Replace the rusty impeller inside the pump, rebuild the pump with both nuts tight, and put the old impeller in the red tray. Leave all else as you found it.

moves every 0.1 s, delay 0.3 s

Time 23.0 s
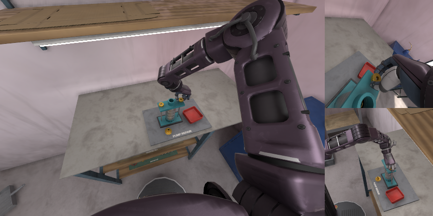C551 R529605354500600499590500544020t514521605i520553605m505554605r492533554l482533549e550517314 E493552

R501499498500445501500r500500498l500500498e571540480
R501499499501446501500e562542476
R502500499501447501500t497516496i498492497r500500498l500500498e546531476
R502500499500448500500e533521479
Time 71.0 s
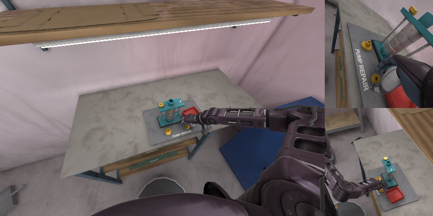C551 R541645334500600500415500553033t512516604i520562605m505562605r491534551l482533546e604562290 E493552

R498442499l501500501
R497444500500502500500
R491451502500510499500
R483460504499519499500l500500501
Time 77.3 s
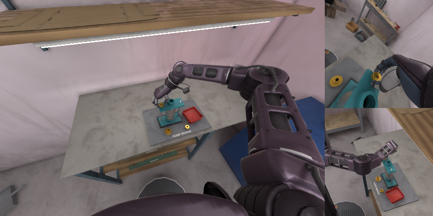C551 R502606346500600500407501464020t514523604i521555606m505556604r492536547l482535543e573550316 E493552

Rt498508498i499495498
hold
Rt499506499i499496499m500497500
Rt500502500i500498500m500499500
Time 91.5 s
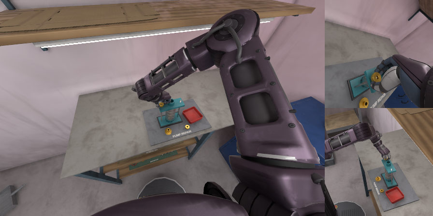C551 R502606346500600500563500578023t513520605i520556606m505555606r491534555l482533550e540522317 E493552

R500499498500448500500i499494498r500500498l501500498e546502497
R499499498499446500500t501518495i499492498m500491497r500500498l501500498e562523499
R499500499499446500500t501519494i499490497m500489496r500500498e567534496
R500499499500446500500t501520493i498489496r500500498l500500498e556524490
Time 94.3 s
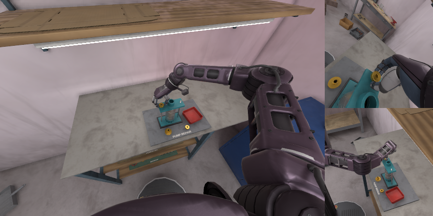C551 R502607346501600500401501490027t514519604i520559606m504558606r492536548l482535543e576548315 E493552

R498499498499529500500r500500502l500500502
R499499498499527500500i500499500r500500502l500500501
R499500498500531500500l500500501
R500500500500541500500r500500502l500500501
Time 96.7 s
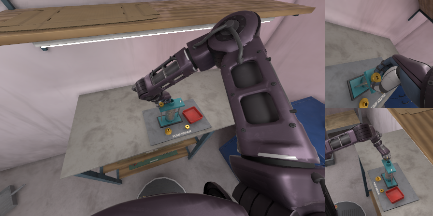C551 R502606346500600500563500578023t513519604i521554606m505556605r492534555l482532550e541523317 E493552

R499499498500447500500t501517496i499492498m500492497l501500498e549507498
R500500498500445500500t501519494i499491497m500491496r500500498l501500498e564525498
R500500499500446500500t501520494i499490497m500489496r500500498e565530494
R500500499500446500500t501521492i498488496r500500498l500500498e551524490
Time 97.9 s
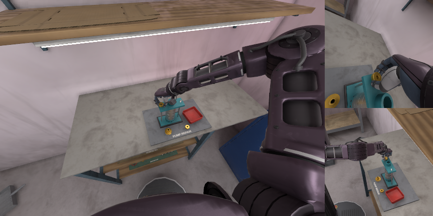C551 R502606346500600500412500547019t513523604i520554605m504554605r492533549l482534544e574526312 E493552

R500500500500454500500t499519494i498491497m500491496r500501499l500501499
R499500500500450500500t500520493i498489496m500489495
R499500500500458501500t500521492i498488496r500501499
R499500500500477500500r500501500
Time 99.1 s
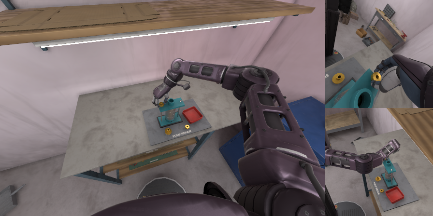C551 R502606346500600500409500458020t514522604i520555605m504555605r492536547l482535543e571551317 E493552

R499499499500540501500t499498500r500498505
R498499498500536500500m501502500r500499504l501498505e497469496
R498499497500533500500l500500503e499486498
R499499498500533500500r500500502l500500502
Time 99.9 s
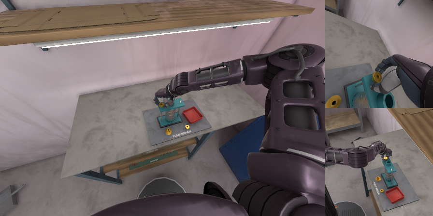C551 R502606345501600500423501564032t513517604i520562606m505561605r492534552l482534548e578534312 E493552

R497499499501555500500r500500502e453484514
R498500499500555499500e440467510
R499500499500555499500l501499501e433463504
R500499499500554499500e434465497
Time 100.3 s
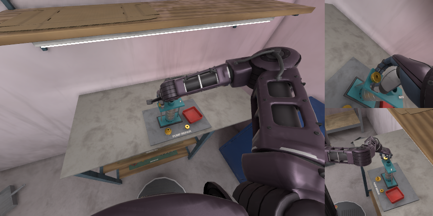C551 R502606346500600500486500599031t513517604i520561606m505561605r492534554l482534549e571537316 E493552

R500498499501538499500e453478495
hold
hold
hold
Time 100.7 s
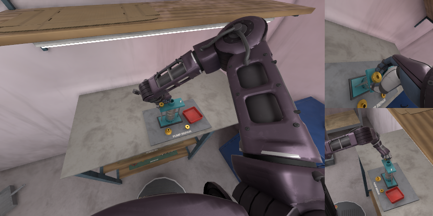C551 R502606346500600500557500582031t513517604i520561606m505561605r492534556l482533550e546525318 E493552

hold
hold
R498499499t500504500i500494500m500495500
hold
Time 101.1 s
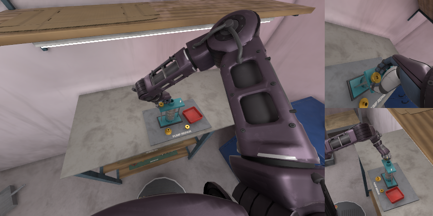C551 R502606346500600500563500578031t513517604i520561606m505561605r492534556l482533550e541522317 E493552

Rt500504500i500494500m500495500
Rt500503500i500494500m500495500
R499499499500499500500t500499500i500499500m500495500
R499499499500495500500t500507498i499495498m500497498r500500499
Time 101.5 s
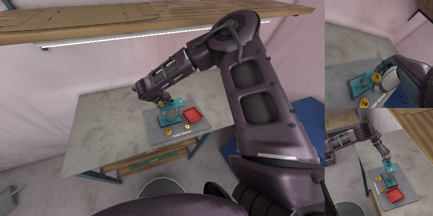C551 R502606346500600500563500578024t513520604i520556606m505557605r492534556l482533550e541522317 E493552

R499500499500478500500t501517496i499492497m499494497r500500497l500500498
R499500499500459500500t501517495i499492497e527492496
R499499498499448500500m500494498l501500498e545502497
R500499498499446500500t501518494i498491497m500492497r500500498l501500498e561522498
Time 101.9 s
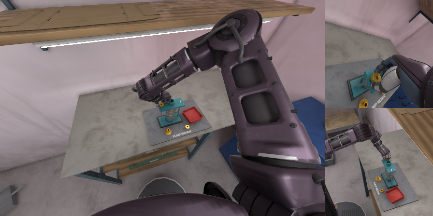C551 R502606346500600500558500582021t513521604i520554605m505555605r492534555l482533550e541522317 E493552

R500499499500446501500t501519494i498489496m500490496r500500498e566531495
R500499499500446501500t501520494i498488496r500500498l500500498e555525490
R500500499500447500500t501522493i498487496m500490496r500500498l500500498e540515489
R500500498500449500500r500500498
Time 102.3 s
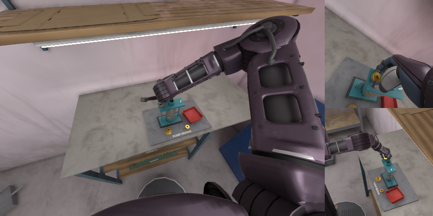C551 R502606346500600499489501599020t513523604i520554605m505555605r492534552l483533547e559524316 E493552

R500500499500458500500r500500498l500501498
R500500500500468501500m500489496r500501498e495485497
R499500500500473500500e502504500
R499500500500474500500e513529502
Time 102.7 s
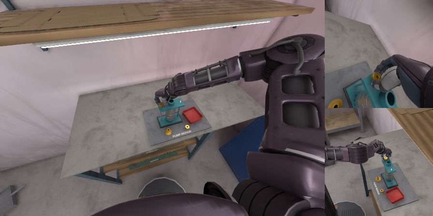C551 R502606345501600500424501565019t514523604i520554605m505555605r492534550l482533545e575530312 E493552

R499500500500468500500e517548503
R500500500500461500500t500522492m500490496r499501499l500501499e508552505
R500500500500456500500
R499500500500451500500
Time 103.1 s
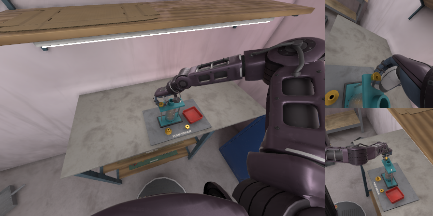C551 R502606346501600500405501531019t514523604i520554605m505555605r492535548l482534544e577531312 E493552

R499500500500455500500
R499500500500473500500
hold
hold
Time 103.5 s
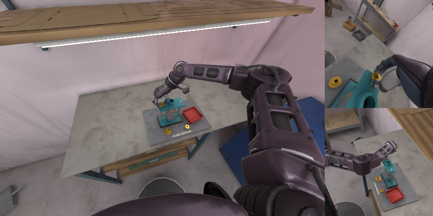C551 R502606346500600500405500467019t514523604i520554606m505555605r491536547l482535543e575549315 E493552

Rt499518494i498488496m500491496
R499500500500504499500t500508498i499495499m500496499
R499500500500522499500t500499500i500501500m500501500e515491494
R499500500500541499500t500497500i500503500m500503500
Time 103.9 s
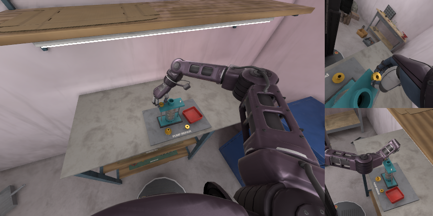C551 R502606346500600500411500454019t514523604i520554606m505555605r491536547l482535543e571551317 E493552

R500500500501547500500t500496500i500505500m500504500e523475488
R499500499501543500500t500495500i499506499m500505500r500500501l500500502e512466491
R499499499500540500500t499497500m500503500r500498505l500499502
R498498498500535501500t499499500i500502500l501498505e497469496
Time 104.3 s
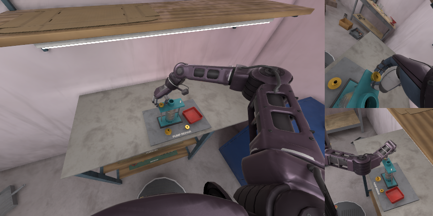C551 R502606346501600500400501490024t514520604i520557606m505557605r491536547l482535543e576549315 E493552

R498499497500533501500r500499503l500499503e497484498
R499500498500533500500i500499500r500500502
R499500499500540500500r500500502l500500501
R499499500500547500500
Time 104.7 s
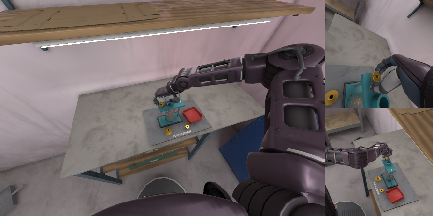C551 R502606346501600500410501543032t513517604i520562605m505561605r491534552l482533546e578534312 E493552

R498498501501552501500r500500502l500500501
R497499500501554500500l500500501e469501514
R497500499501555500500l500500501e451482514
R498500499501555499500r500500501l501500501e439466510
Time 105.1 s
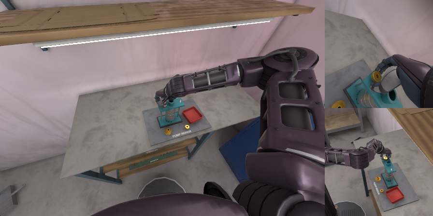C551 R502606345501600499449501586031t513517604i520561605m505561605r491534554l482533548e577536313 E493552

R499499500500555499500l501500501e433462503
R500498500500554499500e433465496
R500498499501538499500e454478495
R500498499501517499500
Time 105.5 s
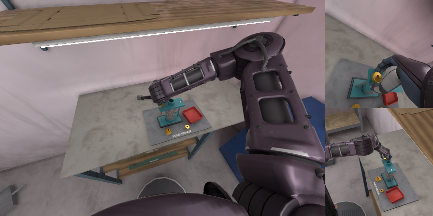C551 R502606345500600500525500597031t513517604i520561605m505561605r491534555l482533549e559531318 E493552

hold
hold
hold
hold
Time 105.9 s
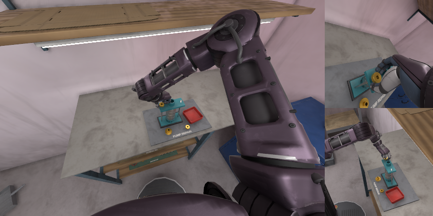C551 R503606346500600501564499577031t513517604i520561605m505561605r491534556l482533550e541522317 E493552

Rt500505500i500495500m500495500
hold
R499499499500499500500m500495500
Rt500499500i500495500m500495500
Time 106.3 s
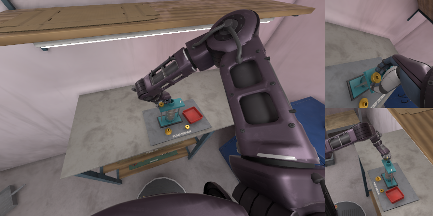C551 R502606346500600500563499577031t513517604i520561605m505561605r491534556l482533550e541522317 E493552

R499499499500499500500m500499500
R499499499500496500500i500495500
R499500499500478500500t500509498i500497499m500495498r500500499e512493497
R499500498500458500500t501516496i499494498m499492497r500500497l500500498
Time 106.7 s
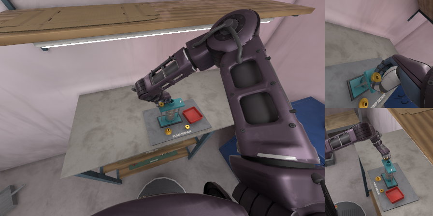C551 R502606346500600500563499578023t513520604i520555605m506556606r491534556l482533550e541522317 E493552

R500499497499448500500e548504498
R500499497499446500500t500516496i499493498m500492497e564523499
R501499499500446501500t500517495i499491497m500490496r500500498l501500498e568533495
R501499499500446501500t499519494i498490496m500489495r500500498e556525490
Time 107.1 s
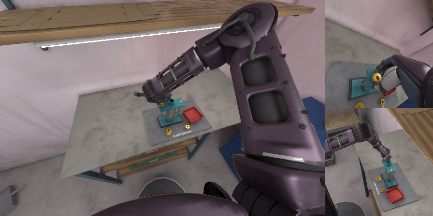C551 R502606346501600500528500596020t514522604i520554605m505555605r491534554l482533548e546520316 E493552

R501500499500446500500t499521493i498489496m500488495r500500498l501501498e540515489
R500500499500449500500r500500498l500500498
R501500499500458500500r500500498l500500498
R501499500500467501500r500501498l500500498e495485497
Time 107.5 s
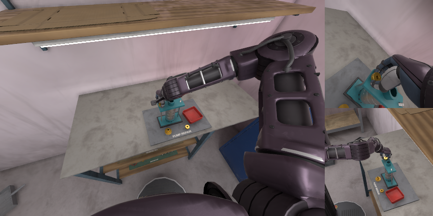C551 R502605345501600499452501588019t515523604i520554605m505555605r492534551l482533546e570529314 E493552

R500499501501474501500e504503499
R500499501501475500500e515527501
R500500501500470500500t498521492r500501498l500501499e518548503
R500500501499463500500
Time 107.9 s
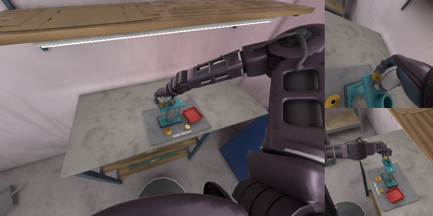C551 R502605345501600500412501548019t515523604i520553605m506555605r492534549l482534544e574526312 E493552

R500500501499456500500
R500500501499451500500
R499499501499454501500
R499499501499471501500
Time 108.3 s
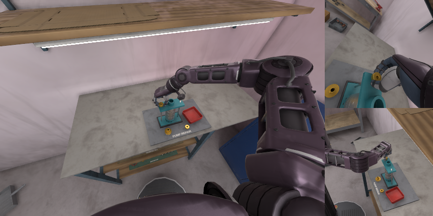C551 R502606346501600501400501504019t515523604i521553605m506555605r492535547l482535543e579541313 E493552

hold
hold
Rt497518494i498491497m499489495r500501500
R499500501500504500500t498508498i499496499m500495498
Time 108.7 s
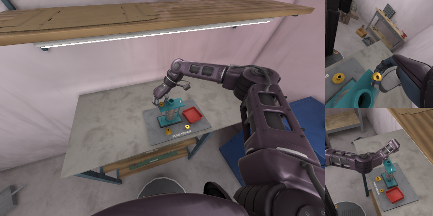C551 R502606345500600500411500454019t515523604i521553605m506555605r492535547l482535543e571550317 E493552

R499500501500522500500t500499500i500501500m500501500r500499500
R499500501500541499500t500498500i500503500m500503500r500499500e524484489
R499500501500547500500t500496500i500504500m500504500
R499499500500545500500t500496500i500503500m500504500e512466491
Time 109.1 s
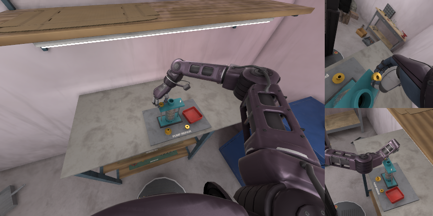C551 R502606346500600500409500458020t514522604i521554605m506556605r492536547l482535543e571551317 E493552

R499499499500541501500t500497500
R499499497500536501500i500502500r500500501l500500501e498467495
R498499497500533501500t499500500r500499503l500499502e499483497
R499499498500533500500i499501500l500499502
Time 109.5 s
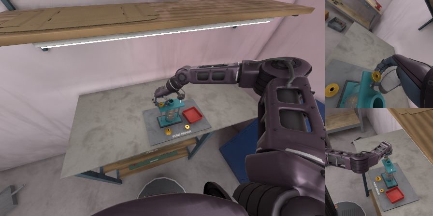C551 R502606346501600501402501520029t514518604i521559605m506560605r492535547l482535543e579542313 E493552

R499499500500540500500i499501500r500499505l501499505
R499499501500547500500r500500504l500500503
R498499501501552500500m499500500r500500503l500500502e481509511
R497499500501554500500r500500502l500500501e468500514
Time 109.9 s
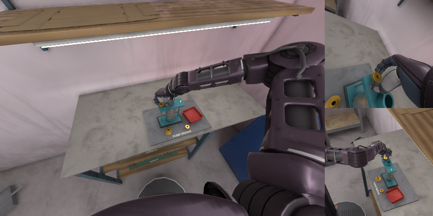C551 R502606345501600500423501564031t513518604i520560605m506561606r492534550l482534545e578533312 E493552

R497499499501555500500r500500502l500500501e452483514
R498499499500555500500l500500501e440467509
R499500499500555499500l500500501e433462503
R500499499500553499500l501499502e433467496
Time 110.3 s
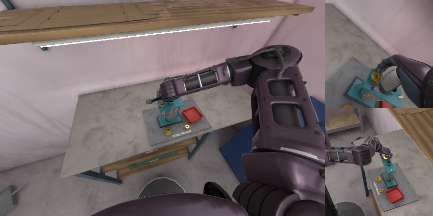C551 R502605346500600499486501599031t513518604i520561605m505561606r492534554l482533548e570536316 E493552

R500498499501538499500e454479495
R500498499501517499500
hold
hold
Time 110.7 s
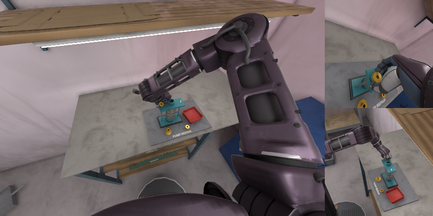C551 R502605346500600500557500582031t513518604i520561605m505561606r492534555l482533550e546523318 E493552

R499500499
hold
Rt499504501i500495500m500494500
hold
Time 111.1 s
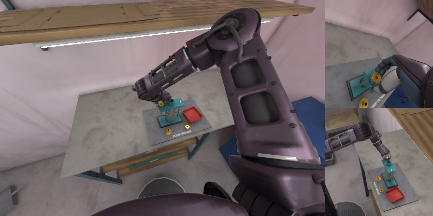C551 R502605346500600500563499577031t513518604i520561605m505561606r492534555l482532550e540522317 E493552

Rt500504500i500495500m500494500
R500499499500499500500t500501500i500495500m500494500
Ri500495500m500499500
R499499499t500508498i500497499m500496498
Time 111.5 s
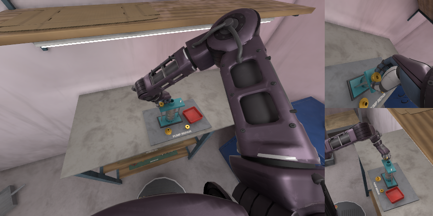C551 R502605346500600500563499577024t513520605i520557605m505557606r492534555l482532550e541522317 E493552

R499499499500491500500t501518495i499495498m500493496r500500498l500500498
R499499499500472500500t502526491i498491496m500489495e517492497
R499499499500455500500i498489496m500489495r500500497l501500498
R500499498499447500500m500488495l501500498e551508498
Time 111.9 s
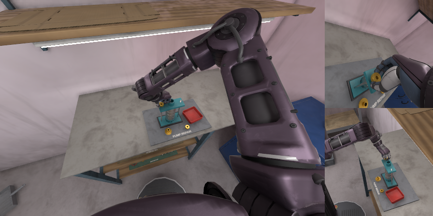C551 R502605346500600500562500579022t513521605i520555605m505555606r492534555l482532550e541522317 E493552

R500499498499445500500r500500498e566529499
R500499499500446501500r500500498l500500498e565532494
R500499499501446501500r500500498l500500498e552526490
R500500498500447500500
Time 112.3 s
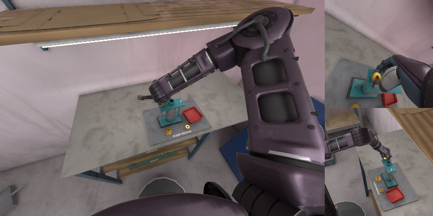C551 R502605346501600499503501600019t513523604i520554605m506555605r492534552l483533547e553521316 E493552

R500500498500450500500m499488495r500500498l500500498
R500500499500461501500
R500499500500470501500e497490498
R499499501500474500500t500523492r499501499l500501499e506513501
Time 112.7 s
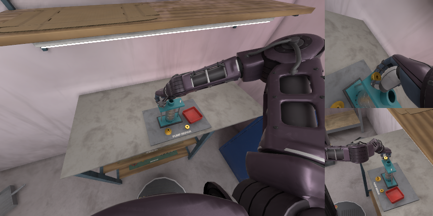C551 R502606345501600500433501574019t514523604i520555605m506555605r492533550l483533545e574530313 E493552

R499500501500474500500e517536502
R499500500500467500500e518553503
R500500500499461500500
R500500500499455500500t498524492r500501499l500501500
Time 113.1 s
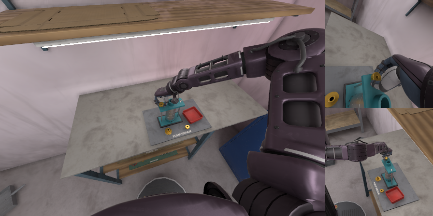C551 R502605346501600500407501538019t515523604i520554605m505554605r492534549l482533544e575528312 E493552

R499500500499450500500
R499499500499458501500
R499499500499478501500
R499499500500494500500
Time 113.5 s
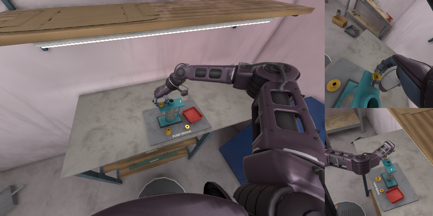C551 R502606346501600501402501481019t515523604i520555605m505555605r491535548l482534543e577546314 E493552

hold
hold
Rt499512497i499494499m500493498
R499500500500504499500t501500500i500500501m500499500
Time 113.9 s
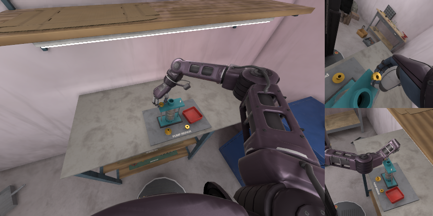C551 R502605346500600500412500453019t514523605i520555605m505555605r491535548l482534543e571551317 E493552

R499500500500523499500t500498500i500502500m500502500
R499500500500541499500t500496500i500504500m500504500e525482488
R500500499500546500500t499495499i500506499m500506499r500500501l500500501
R499499498500544501500i500506500m500504500r500500503l500500503e512467491
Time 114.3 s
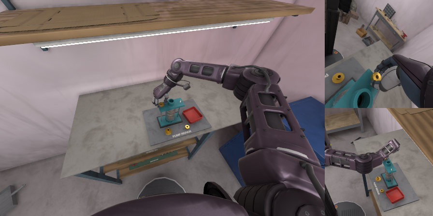C551 R502605346500600501409501458022t515521605i520556606m506556606r491535548l482534543e571551317 E493552

R498499498500539501500t499499500i500502500m500502500r500499503l500499503
R497499498500534501500i500499500r500499505l501498503e488456497
R498499498500530500500t499501500r500499504l501499503
R499499498500528500500r500500504l500499503
